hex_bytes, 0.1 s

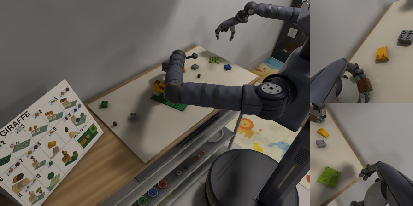R 434 756 1361, 0 100 1, -94 0 33, 60, tips 15 9 124, 23 84 125, 6 84 125, -10 40 66, -22 39 59. L 99 862 1115, 0 100 0, 31 0 -95, 31, tips 15 -23 124, 24 -69 125, 7 -70 125, -10 -40 66, -22 -39 59. Camera 889, 0 70 72, 100 0 0

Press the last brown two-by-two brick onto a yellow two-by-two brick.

8008008008008008005F0800800800800800800800800800800800800800800800800800800800800800DAC8007EF800800814800800814800800800800800800800
